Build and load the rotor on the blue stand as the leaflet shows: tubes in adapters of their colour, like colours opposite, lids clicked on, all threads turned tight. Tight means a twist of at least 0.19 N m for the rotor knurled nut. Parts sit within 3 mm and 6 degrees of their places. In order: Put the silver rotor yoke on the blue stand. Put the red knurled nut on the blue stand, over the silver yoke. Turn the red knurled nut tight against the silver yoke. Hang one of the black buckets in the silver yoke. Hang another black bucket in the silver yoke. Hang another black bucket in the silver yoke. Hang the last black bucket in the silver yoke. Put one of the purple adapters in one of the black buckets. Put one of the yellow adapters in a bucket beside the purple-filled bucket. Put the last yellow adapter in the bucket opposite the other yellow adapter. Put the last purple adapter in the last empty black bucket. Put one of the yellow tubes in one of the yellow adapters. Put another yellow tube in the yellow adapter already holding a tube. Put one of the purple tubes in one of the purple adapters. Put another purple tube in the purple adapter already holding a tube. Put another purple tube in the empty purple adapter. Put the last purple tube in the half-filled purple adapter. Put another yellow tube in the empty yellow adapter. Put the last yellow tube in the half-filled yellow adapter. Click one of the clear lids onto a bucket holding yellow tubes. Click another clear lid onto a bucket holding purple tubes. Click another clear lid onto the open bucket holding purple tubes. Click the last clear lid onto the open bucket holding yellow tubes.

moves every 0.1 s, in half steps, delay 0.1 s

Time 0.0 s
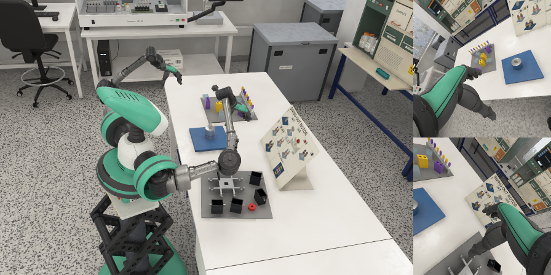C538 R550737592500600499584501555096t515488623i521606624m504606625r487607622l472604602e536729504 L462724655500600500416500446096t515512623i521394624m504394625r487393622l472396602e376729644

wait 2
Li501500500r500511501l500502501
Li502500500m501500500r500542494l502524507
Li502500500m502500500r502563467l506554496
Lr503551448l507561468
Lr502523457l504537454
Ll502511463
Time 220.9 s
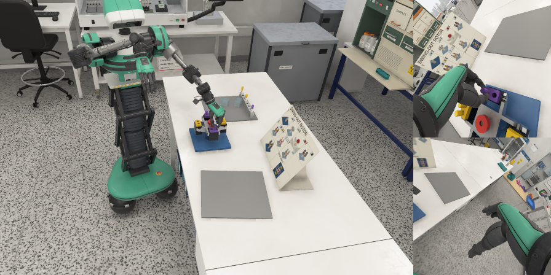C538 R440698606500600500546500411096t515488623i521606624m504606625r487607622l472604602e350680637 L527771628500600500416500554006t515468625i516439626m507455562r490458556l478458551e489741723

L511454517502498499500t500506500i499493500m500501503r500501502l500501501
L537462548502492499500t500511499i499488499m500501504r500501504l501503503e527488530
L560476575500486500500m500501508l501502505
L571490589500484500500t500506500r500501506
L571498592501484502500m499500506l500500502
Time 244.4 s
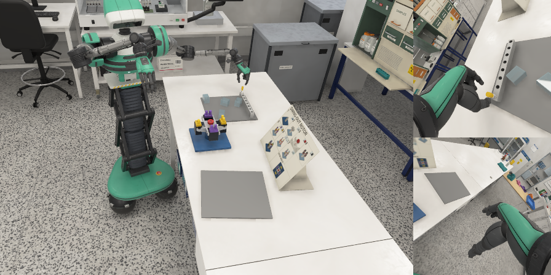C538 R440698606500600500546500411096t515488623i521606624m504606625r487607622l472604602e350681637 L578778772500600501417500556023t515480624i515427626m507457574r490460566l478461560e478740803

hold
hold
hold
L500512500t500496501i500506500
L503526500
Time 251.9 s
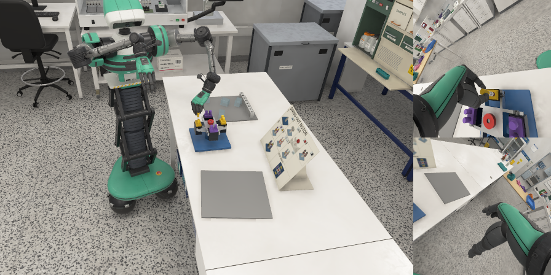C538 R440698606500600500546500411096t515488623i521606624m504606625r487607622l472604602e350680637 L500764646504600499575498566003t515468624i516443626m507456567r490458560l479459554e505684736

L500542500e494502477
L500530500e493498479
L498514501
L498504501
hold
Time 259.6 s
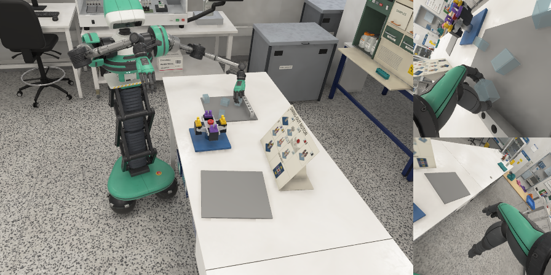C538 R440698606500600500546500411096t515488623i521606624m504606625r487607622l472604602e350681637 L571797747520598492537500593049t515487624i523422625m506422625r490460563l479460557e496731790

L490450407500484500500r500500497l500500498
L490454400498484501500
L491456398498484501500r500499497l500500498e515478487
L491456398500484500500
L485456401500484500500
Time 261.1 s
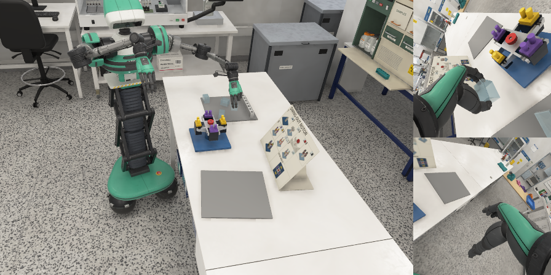C538 R440698606500600500546500411096t515488623i521606624m504606625r487607622l472604602e350680637 L554763675520598502496499600049t515487624i523423625m506423625r490458556l478458551e505724771

L446458415499484498500
L446462415499484498500
L449470423500486500500
L465496446500490500500
L481522471500494500500
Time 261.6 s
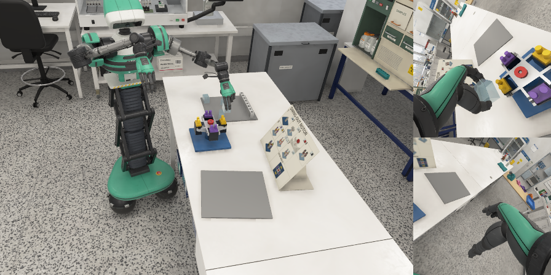C538 R440698605500600500546500411096t515488623i521606624m504606625r487607622l472604602e350680637 L540753652520598505481499598049t515487624i523423625m506423625r490458556l478458551e505729750

L492528491
L497516500
hold
hold
L500498500
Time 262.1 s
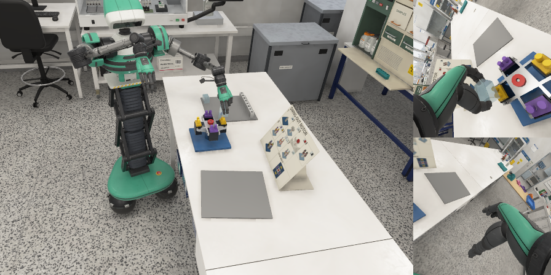C538 R440698606500600500546500411096t515488623i521606624m504606625r487607622l472604602e350680637 L538757650520598505479499598049t515487624i523423625m506423625r490458556l478458551e504731750

hold
Lt501482497i500509499m500509498r500499500
L499502498500500497500t502472495i499513498m499514497l500500501
L496506498501502494500t502471494i499514498m499515496
L496514498t502470494i499515498
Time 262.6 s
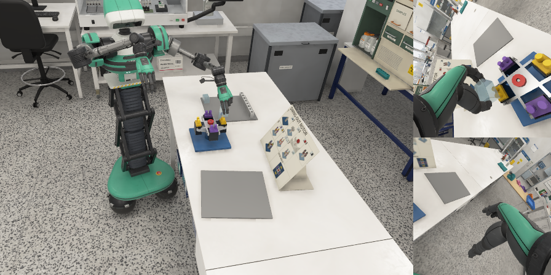C538 R440698606500600500546500411096t515488623i521606624m504606625r487607622l472604602e350680637 L538758650521598505479499598048t515486624i524423625m506423625r490457556l478458551e504731750

L498522501m500515496
L500524500
L500522500
L500524500
L500530500
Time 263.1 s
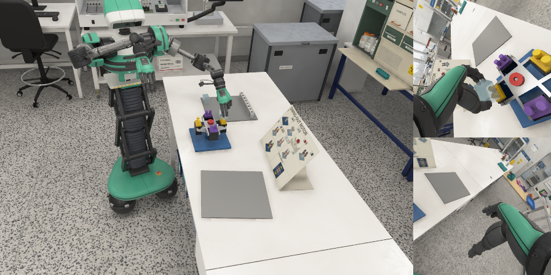C538 R440698606500600500546500411096t515488623i521606624m504606625r487607622l472604602e350680637 L538762650522597505480499598048t515487624i524424626m506424625r490457556l478458552e503732750

L500534500
L498532501
L498530501
L500528500
L500528500
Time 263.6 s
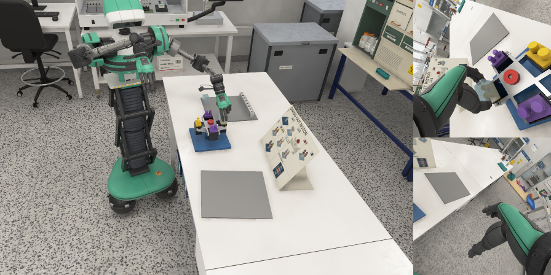C538 R440698606500600500546500411096t515488623i521606624m504606625r487607622l472604602e350680637 L538771650522597505480499598048t515487624i524424626m506424625r490457556l478458552e502735751

L500536500
L501538502
hold
L503520500
L501504502
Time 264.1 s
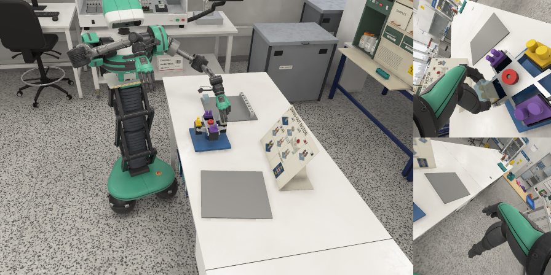C538 R439698606500600500546500411096t515488623i521606624m504606625r487607622l472604602e350680637 L538772650523597504480501598048t513487624i524424625m506424625r490457556l478458552e502736751

L501494502
L501488502
L501488502
L500488500
hold
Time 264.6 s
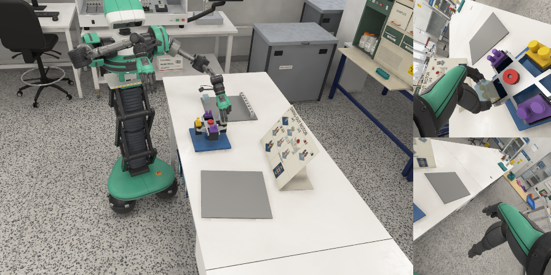C538 R441698605500600500546500411096t515488623i521606624m504606625r487607622l472604602e350681637 L538771650522597505480499598048t515487624i524424626m506424625r490457556l478458552e502735751

Lt501469493i498515497l501500499
hold
hold
hold
hold
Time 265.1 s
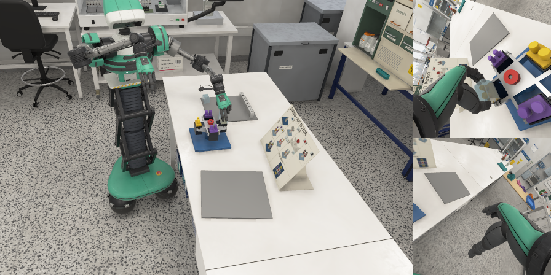C538 R440698605500600500546500411096t515488623i521606624m504606625r487607622l472604602e350680637 L538770650522597505480499598048t514487624i524424626m506423625r490457556l478458551e502735751

L498500501
L498504501
L500506503
L500504503
hold
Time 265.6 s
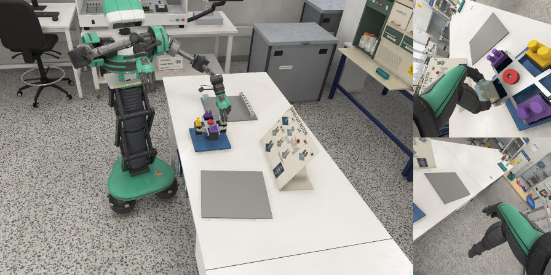C538 R440698606500600500546500411096t515488623i521606624m504606625r487607622l472604602e350680637 L538771650522597505480499598048t514487624i524424626m506423625r490457556l478458551e502735751

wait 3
L498500501
hold
hold
L498498501t501477496i499511498m500512497
Lt500492499i500504499m500504499
L498494501t500501500i500499500m500499500
L498490501t500501500i500499500m500499500
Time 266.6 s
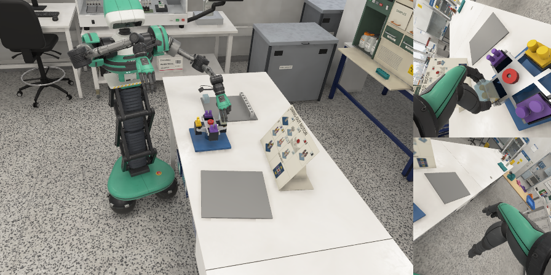C538 R440698606500600500546500411096t515488623i521606624m504606625r487607622l472604602e350680637 L538771650522597505480500598049t514487624i524423625m506423625r490457556l478458551e502735752

L498472501t500502500i500498500m500498500
L503456503499498498500t500502500i500498500m500498500
L519456520492494496500t500505500i500494500m500495500r500501501l500501501
L540470539482488494500t500508500i500490500m500490500r500502504
L557494557474484490500t501509500i500488500m500488500r500501503l501502505
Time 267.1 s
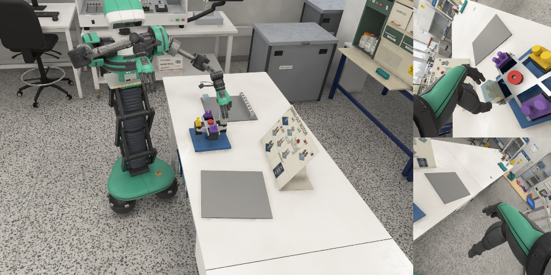C538 R440698605500600500546500411096t515488623i521606624m504606625r487607622l472604602e350680637 L540763653524597502477504597059t514492624i524418626m506418626r490458557l478459551e503732757

L565514563471484487500t501506500i500492500r500501507l500501504
L566528570471482487500t501502500l501502504e498470598
L560530575473480489500l501502503
L544526575479480494500r500500502l501501503
L530524574486480499500r500500502l500500502
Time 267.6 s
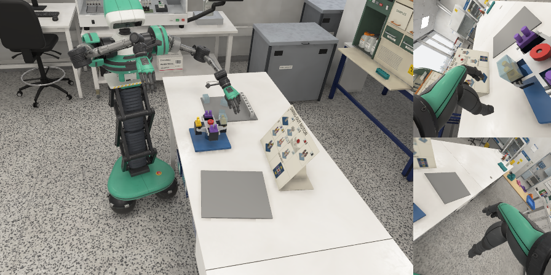C538 R440698606500600500546500411096t515488623i521606624m504606625r487607622l472604602e350681637 L555767667534593485465527589076t515499624i524408626m506407626r490459564l479461557e503727776

L520524572491482502500
L509526570495484507500l500500501e480492551
L504526571498484510500e465530549
L501528582499482511500
L498528595500480516500l500499501
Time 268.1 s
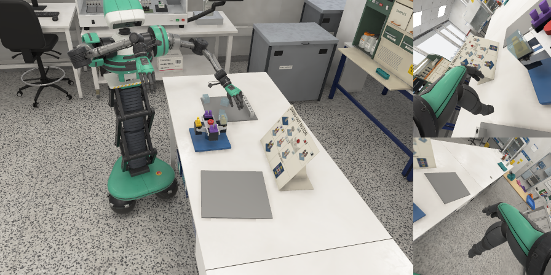C538 R440698605500600500546500411096t515488623i521606624m504606625r487607622l472604602e350681637 L560773687533593482449534579076t515499624i524408626m506407626r490459566l479462559e496725793

L492530603502478522500
L486530605502478524500
L482530603502478527500
L479530600500478528500
L479530600500478528500
